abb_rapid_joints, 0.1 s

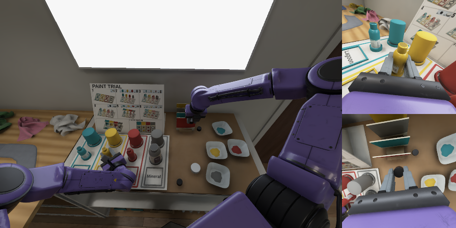R joints 153 53 10 117 -69 -57 -96, 493 -362 159, 27 -9 -96, -43 -90 -3, 26. L joints 95 2 37 96 -124 -108 -1, 578 88 63, 94 25 -24, 26 -97 0, 32. Torso joints 764. Base. Camera 122 -39 683, 63 -33 -70, -47 -88 0
T_ROB_R: MoveAbsJ [153.1,53.4,10.2,116.9,-69.4,-57.1,-96.1], vmax, fine, tool0;
T_ROB_R: g_MoveTo 26.0;
T_ROB_L: MoveAbsJ [94.6,2.2,37.4,96.3,-124.1,-108.3,-1.0], vmax, fine, tool0;
T_ROB_L: g_MoveTo 31.8;
Set_torso [764.3];
Set_base [0.0,0.0,0.0];

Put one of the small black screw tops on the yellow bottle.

T_ROB_R: MoveAbsJ [147.4,49.5,18.6,117.1,-67.2,-55.5,-103.8], vmax, fine, tool0;
T_ROB_R: g_MoveTo 16.1;
T_ROB_L: g_MoveTo 24.0;
